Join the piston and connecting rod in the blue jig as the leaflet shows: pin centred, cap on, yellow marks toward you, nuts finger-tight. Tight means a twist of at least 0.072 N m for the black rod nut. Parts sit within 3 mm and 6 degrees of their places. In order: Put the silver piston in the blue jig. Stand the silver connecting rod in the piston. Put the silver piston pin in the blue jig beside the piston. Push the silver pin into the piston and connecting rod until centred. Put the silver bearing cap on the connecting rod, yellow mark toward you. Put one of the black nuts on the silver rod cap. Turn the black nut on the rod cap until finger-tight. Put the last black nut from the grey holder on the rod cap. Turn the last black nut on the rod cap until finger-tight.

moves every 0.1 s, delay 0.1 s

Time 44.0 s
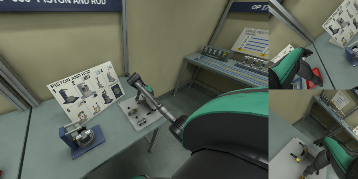C541 R520630379500600498582501557096t515487623i521604625m504606625r487607622l472603603e554599301 L391571274500600500554500416096t515512623i521394624m504394625r487393622l472396602e385541172

R503504502
hold
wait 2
Ri499502499m500499500
Ri498502499m500483499r500492501l500501500
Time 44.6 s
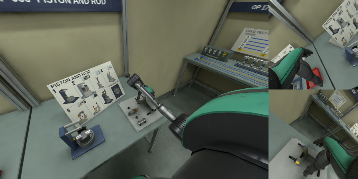C541 R521631380501600498584500554096t515487623i521604625m504606625r487607622l472603603e554598302 L391571274500600500554500416096t515512623i521394624m504394625r487393622l472396602e385541172

Ri496502499m500456487r500462496l502481506
Ri495502499m502443463r502437471l506450498
Ri496502499m502459455r503447450l507438471
Rm502482468r502474451l504459453
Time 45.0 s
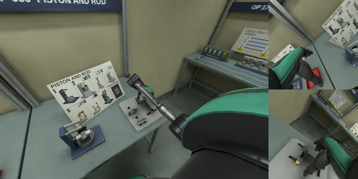C541 R521631380501600498584500554081t515487623i517605624m504562611r488566616l474580609e554598302 L391571274500600500554500416096t515512623i521394624m504394625r487393622l472396602e385541172

Rl502486463
Rm500498493r500500491l500501483
Rm500500495l500501495
R498503503t500505501i500496501m500500496r500500499l501500496
